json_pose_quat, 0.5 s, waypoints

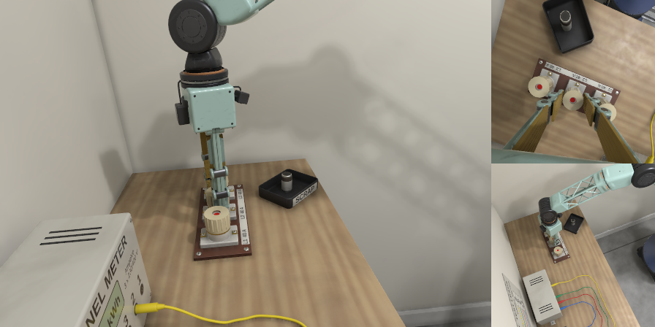R 1025 -236 69, 1 0 -100, -24 97 -1, 52. Camera 985 364 421, -4 -90 -43, -100 8 -6
{"arm": {"position": [1.025, -0.236, 0.069], "rotation": [0.003, -0.120, 0.993, -0.003], "gripper": 0.052}}

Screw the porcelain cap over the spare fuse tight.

{"arm": {"position": [1.025, -0.236, 0.077], "rotation": [-0.001, -0.116, 0.993, -0.001], "gripper": 0.064}}
